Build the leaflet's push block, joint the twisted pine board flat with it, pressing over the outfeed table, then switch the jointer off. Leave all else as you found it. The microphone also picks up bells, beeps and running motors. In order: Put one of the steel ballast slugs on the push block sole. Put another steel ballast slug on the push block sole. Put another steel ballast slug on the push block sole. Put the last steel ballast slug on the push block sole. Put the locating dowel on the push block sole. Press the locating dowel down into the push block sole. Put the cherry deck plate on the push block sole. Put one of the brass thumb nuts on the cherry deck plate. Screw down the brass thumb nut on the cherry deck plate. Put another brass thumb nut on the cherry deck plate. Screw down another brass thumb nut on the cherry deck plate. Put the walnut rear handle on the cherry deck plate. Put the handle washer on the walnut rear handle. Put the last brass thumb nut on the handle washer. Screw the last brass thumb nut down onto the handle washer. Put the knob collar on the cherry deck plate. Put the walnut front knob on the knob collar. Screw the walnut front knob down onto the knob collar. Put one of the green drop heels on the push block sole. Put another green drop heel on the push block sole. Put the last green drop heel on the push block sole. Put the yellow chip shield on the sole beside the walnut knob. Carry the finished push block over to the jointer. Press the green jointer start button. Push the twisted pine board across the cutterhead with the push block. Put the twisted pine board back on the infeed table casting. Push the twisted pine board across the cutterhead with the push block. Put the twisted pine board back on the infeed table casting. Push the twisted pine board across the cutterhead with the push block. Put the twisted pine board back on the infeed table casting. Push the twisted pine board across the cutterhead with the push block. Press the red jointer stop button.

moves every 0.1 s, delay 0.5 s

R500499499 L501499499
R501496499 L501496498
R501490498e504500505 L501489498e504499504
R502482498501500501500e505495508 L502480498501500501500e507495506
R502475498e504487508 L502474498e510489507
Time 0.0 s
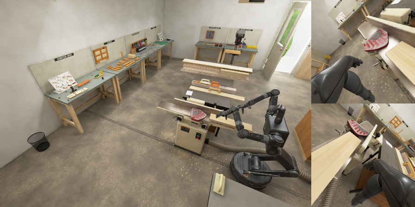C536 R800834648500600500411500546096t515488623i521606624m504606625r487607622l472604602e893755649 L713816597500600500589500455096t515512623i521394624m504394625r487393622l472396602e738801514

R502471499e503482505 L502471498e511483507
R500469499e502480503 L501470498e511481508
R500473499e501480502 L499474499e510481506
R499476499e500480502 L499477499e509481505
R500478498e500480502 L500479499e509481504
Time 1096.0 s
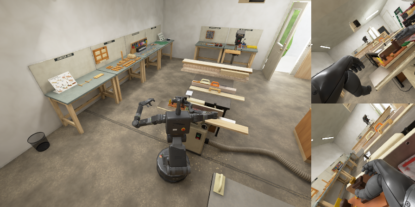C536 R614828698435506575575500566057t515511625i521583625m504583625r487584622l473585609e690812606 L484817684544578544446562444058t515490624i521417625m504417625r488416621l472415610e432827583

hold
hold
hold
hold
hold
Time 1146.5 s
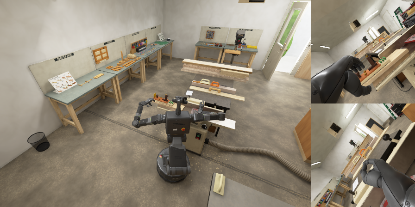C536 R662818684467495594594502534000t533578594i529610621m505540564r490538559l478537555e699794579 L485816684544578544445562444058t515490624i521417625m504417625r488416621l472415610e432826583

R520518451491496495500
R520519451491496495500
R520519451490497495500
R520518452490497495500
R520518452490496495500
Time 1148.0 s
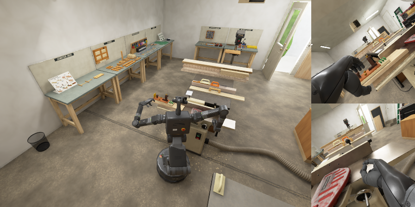C536 R690848608457547577587499549000t533578594i529610621m505540564r490538559l478537555e687752559 L485816684544578544445562444058t515490624i521417625m504417625r488416621l472415610e432826583

R493530482497505502500e514533507
R480535499500509506500e517545519
R470540510503512508500e517556526
R464542517504514509500e513563526
R462544518504515509500e508566521
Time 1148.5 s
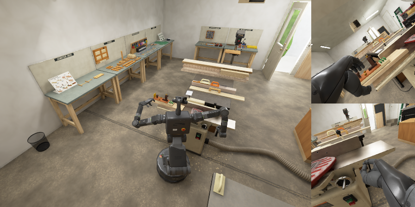C536 R699858584458562567585500553000t533578594i529610621m505540564r490538559l478537555e691759562 L485816684544578544445562444058t515490624i521417625m504417625r488416621l472415610e432826583

R462543516504515510500
R463542516504514510500
R463542517505514510500
R462543518505515510500e486564508
R462544518504515510500e480563506
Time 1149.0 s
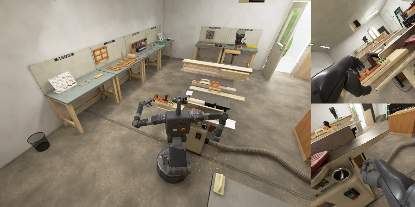C536 R687877586464555576592509537000t533578594i529610621m505540564r490538559l478537555e698783570 L485816684544578544445562444058t515490624i521417625m504417625r488416621l472415610e432827584

R462543517504515509500
R462543518504515509500
R463542517504514510500e471550497
R463542518504514510500e470545487
R464542517504514510500e467542481
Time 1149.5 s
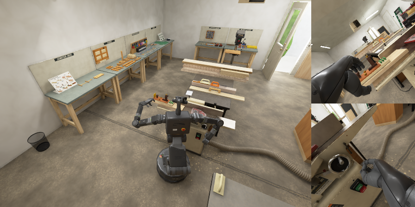C536 R668899595477542588596523514000t533578594i529610621m505540564r490538559l478537555e696816577 L485816684544578544445562444058t515490624i521417625m504417625r488416621l472415610e432826583

R467542518503513509500e465539487
R475540518502511507500e466533496
R486538521501507505500e471525504
R496536522e477518507
R502534522500501501500e481515509
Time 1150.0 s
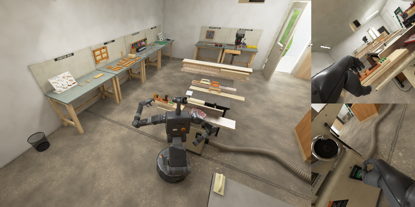C536 R650920604494532595592539493000t533578594i529610621m505540564r490538559l478537555e682843576 L485816684544578544445562444058t515490624i521417625m504417625r488416621l472415610e432826583

R504531520e483513508
R504523516e486509506
R503515511
R502508505
hold
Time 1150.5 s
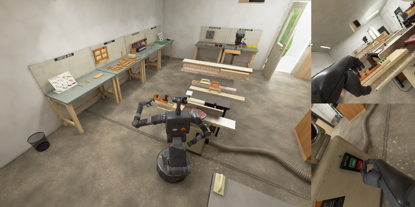C536 R642940614504528596586547483000t533578594i529610621m505540564r490538559l478537555e666859575 L484816684544578544446562444058t515490624i521417625m504417625r488416621l472415610e432826583

hold
hold
hold
hold
hold
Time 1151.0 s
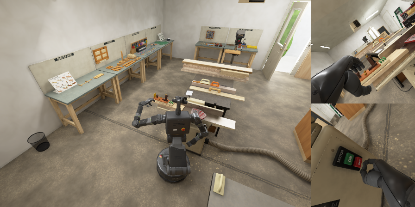C536 R644949620504528596586548482000t533578594i529610621m505540564r490538559l478537555e660863577 L484816684544578544446562444058t515490624i521417625m504417625r488416621l472415610e432826583

hold
hold
hold
hold
hold
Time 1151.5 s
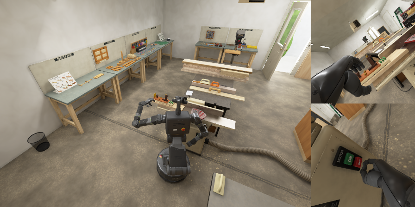C536 R644949620504528596586548482000t533578594i529610621m505540564r490538559l478537555e660863577 L484816684544578544446562444058t515490624i521417625m504417625r488416621l472415610e432826583

hold
hold
hold
hold
hold
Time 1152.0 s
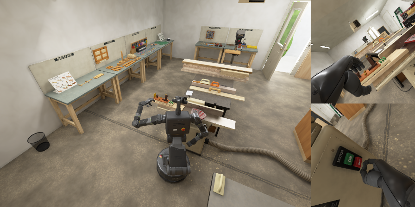C536 R644949620504528596586548482000t533578594i529610621m505540564r490538559l478537555e660863577 L484816684544578544446562444058t515490624i521417625m504417625r488416621l472415610e432826583

hold
hold
hold
hold
hold
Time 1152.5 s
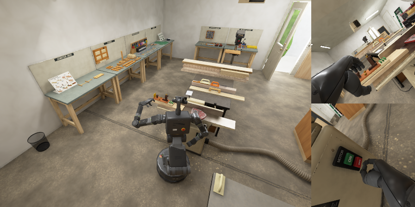C536 R644949620504528596586548482000t533578594i529610621m505540564r490538559l478537555e660863577 L484816684544578544446562444058t515490624i521417625m504417625r488416621l472415610e432826583

hold
hold
hold
hold
hold
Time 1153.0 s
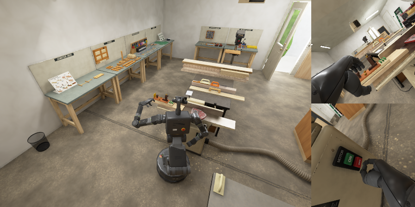C536 R644949620504528596586548482000t533578594i529610621m505540564r490538559l478537555e660863577 L484816684544578544446562444058t515490624i521417625m504417625r488416621l472415610e432826583

hold
hold
hold
hold
hold
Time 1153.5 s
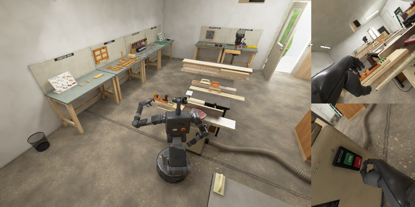C536 R644949620504528596586548482000t533578594i529610621m505540564r490538559l478537555e660863577 L484816684544578544446562444058t515490624i521417625m504417625r488416621l472415610e432826583

hold
hold
hold
hold
hold
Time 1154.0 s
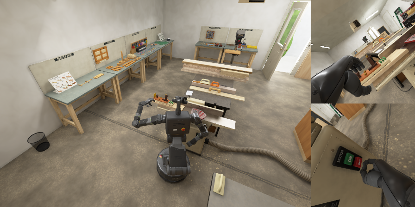C536 R644949620504528596586548482000t533578594i529610621m505540564r490538559l478537555e660863577 L484816684544578544446562444058t515490624i521417625m504417625r488416621l472415610e432826583

hold
hold
hold
hold
hold
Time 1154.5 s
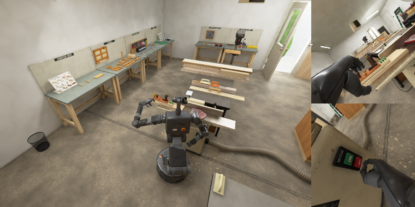C536 R644949620504528596586548482000t533578594i529610621m505540564r490538559l478537555e660863577 L484816684544578544446562444058t515490624i521417625m504417625r488416621l472415610e432826583

hold
hold
hold
hold
R501500503
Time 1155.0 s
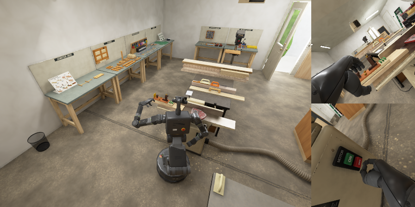C536 R644949620504528596586548482000t533578594i529610621m505540564r490538559l478537555e660863577 L484816684544578544446562444058t515490624i521417625m504417625r488416621l472415610e432826583

R502500505
R503500506
R504500506
R504500506
R503499506
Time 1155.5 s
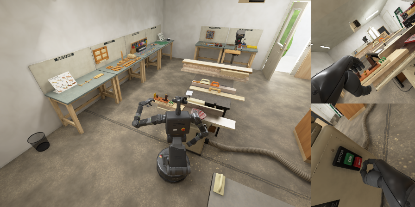C536 R644949620504528596586548482000t533578594i529610621m505540564r490538559l478537555e660863577 L484816684544578544446562444058t515490624i521417625m504417625r488416621l472415610e432826583

R503499506
R503500506
R503500506
R503500505
R503500505
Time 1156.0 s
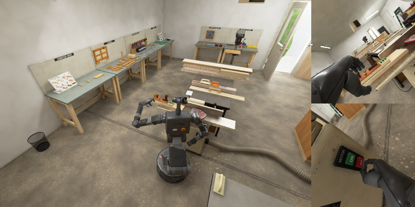C536 R645949623504528596586547482000t533578594i529610621m505540564r490538559l478537555e660863578 L484816684544578544446562444058t515490624i521417625m504417625r488416621l472415610e432826583

R503500507
R504500508
R504500508
R500500500500500500500
R500500500i501500500
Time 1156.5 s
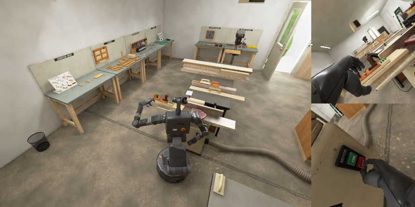C536 R647949625504528596586547482000t533578594i529610621m505540564r490538559l478537555e661862579 L484816684544578544446562444058t515490624i521417625m504417625r488416621l472415610e432826583

Ri502500500
R501500502501498500500
hold
hold
R496499492
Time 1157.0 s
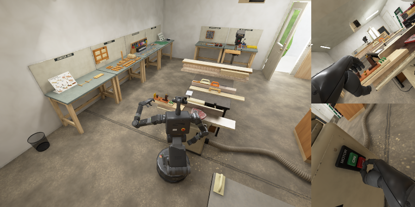C536 R647949626506529595586547480000t533578594i528610621m505540564r490538559l478537555e661862579 L484816684544578544446562444058t515490624i521417625m504417625r488416621l472415610e432826583

R491498482i502500501
R487494471
R486487465i499500500e503499486
R489474463500499500500e512493487
R494463466e520487488
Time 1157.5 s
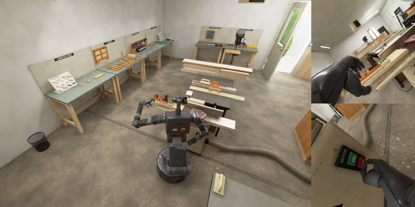C536 R647949626505529596586547481000t533578594i528610621m505540564r490538559l478537555e661862579 L484816684544578544446562444058t515490624i521417625m504417625r488416621l472415610e432826583

R505458471e526480489
R517460475e529475485
R524461478e531471482
R525464479e528472486
R517476487
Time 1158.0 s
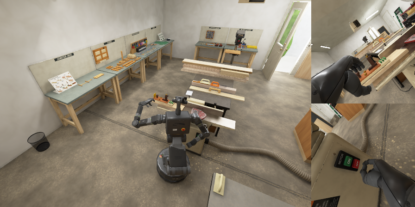C536 R641944612504529596586547482000t533578594i529610622m505540564r490538559l478537555e662862573 L484816684544578544446562444058t515490624i521417625m504417625r488416621l472415610e432827583

hold
R501498500
hold
hold
R500500501
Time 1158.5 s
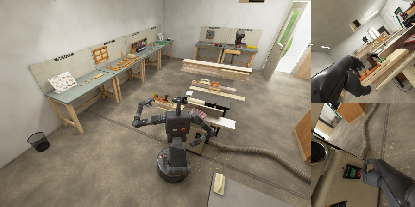C536 R649923598504529596586547482000t533578594i528610621m505540564r490538559l478537555e676849566 L485816684544578544446562444058t515490624i521417625m504417625r488416621l472415610e432826583

hold
hold
hold
hold
hold
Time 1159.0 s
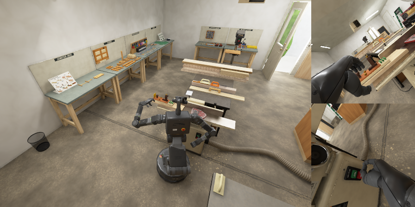C536 R649921597504528596586547482000t533578594i528610621m505540564r490538559l478537555e678847565 L485816684544578544446562444058t515490624i521417625m504417625r488416621l472415610e432826583

hold
hold
hold
hold
hold
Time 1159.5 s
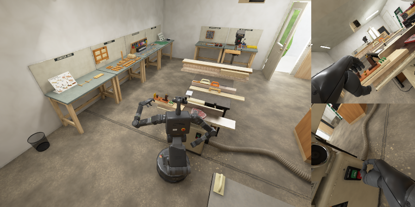C536 R649921597504528596586547482000t533578594i528610621m505540564r490538559l478537555e678847565 L485816684544578544446562444058t515490624i521417625m504417625r488416621l472415610e432826583

hold
hold
hold
hold
hold
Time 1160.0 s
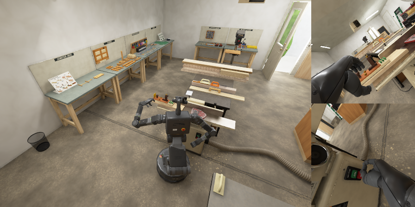C536 R649921597504528596586547482000t533578594i528610621m505540564r490538559l478537555e678847565 L485816684544578544446562444058t515490624i521417625m504417625r488416621l472415610e432826583

hold
hold
hold
hold
hold
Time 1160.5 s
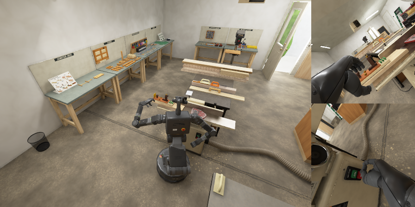C536 R649921597504528596586547482000t533578594i528610621m505540564r490538559l478537555e678847565 L485816684544578544446562444058t515490624i521417625m504417625r488416621l472415610e432826583

hold
hold
hold
hold
hold
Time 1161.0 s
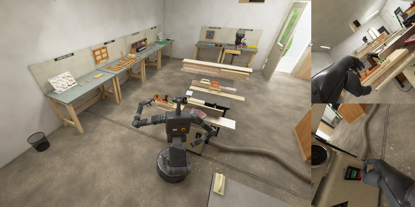C536 R649921597504528596586547482000t533578594i528610621m505540564r490538559l478537555e678847565 L485816684544578544446562444058t515490624i521417625m504417625r488416621l472415610e432826583

hold
hold
hold
hold
hold
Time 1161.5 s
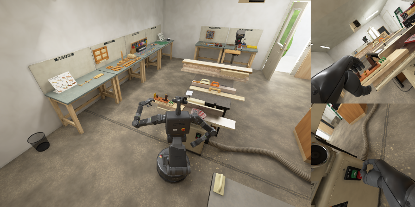C536 R649921597504528596586547482000t533578594i528610621m505540564r490538559l478537555e678847565 L485816684544578544446562444058t515490624i521417625m504417625r488416621l472415610e432826583

hold
hold
hold
hold
hold
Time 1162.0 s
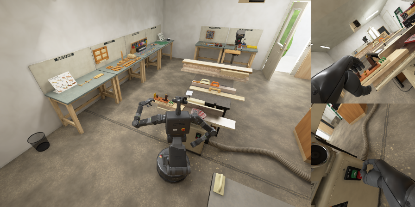C536 R649921597504528596586547482000t533578594i528610621m505540564r490538559l478537555e678847565 L485816684544578544446562444058t515490624i521417625m504417625r488416621l472415610e432826583

hold
hold
hold
hold
hold
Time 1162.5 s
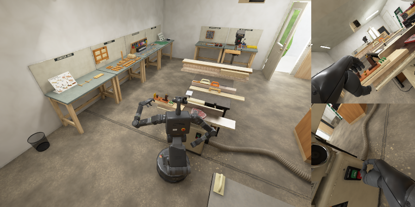C536 R649921597504528596586547482000t533578594i528610621m505540564r490538559l478537555e678847565 L485816684544578544446562444058t515490624i521417625m504417625r488416621l472415610e432826583

hold
hold
hold
hold
Rt499496506m500499502
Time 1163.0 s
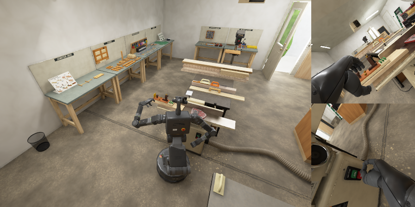C536 R649921597504528596586547482000t533578594i528610621m505540564r490538559l478537555e678847565 L485816684544578544446562444058t515490624i521417625m504417625r488416621l472415610e432826583

Rt497476523i497498502m500499520r500497509l501499503
Rt492447531i494497502m499519548r499502535l502497522
Rt488427524i493496502m499549556r497537561l498515547
Rt485432508m499560540r498562552l493554548
Rm499544514r498565526l492563527
Rt494480496m500526501l497548502
